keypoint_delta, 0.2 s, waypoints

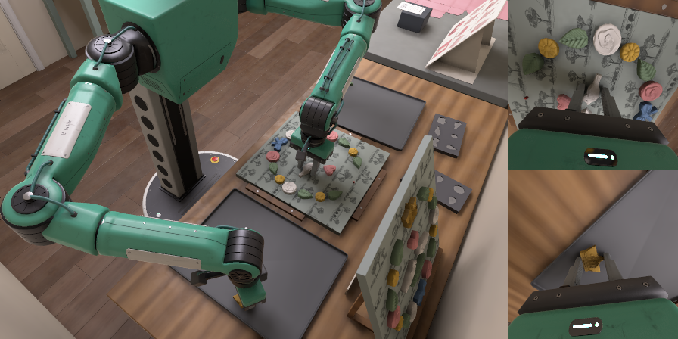R -21 788 278, 0 100 0, -39 0 92, 41. L 153 779 644, -1 100 0, -80 -1 60, 33. Base. Camera 810, 0 77 63, 100 0 0

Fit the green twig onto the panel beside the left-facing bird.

R504482505494501508505501491 L502487508499500496501500499 B500500500
